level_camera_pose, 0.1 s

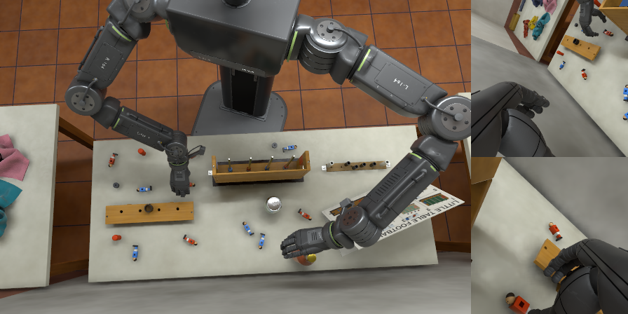R -176 1231 172, 0 100 0, 0 0 -100, 42, tips 13 12 105, 18 67 105, 3 67 105, -10 67 102, -23 69 92. L 176 959 -33, 0 94 -34, 100 0 -2, 81, tips 13 10 103, 18 -89 104, 3 -90 105, -11 -90 102, -24 -88 86. Base. Camera 1946, 0 98 21, 100 0 0
R456808293500600500500500400042t500500500i500500500m500500500r500500500l500500500 L544740242500594466600500498081t500500500i500500500m500500500r500500500l500500500 B500500500

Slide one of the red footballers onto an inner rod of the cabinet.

R456810293500600500500500400036t500505500i500495500m500496500r500495500l500496500
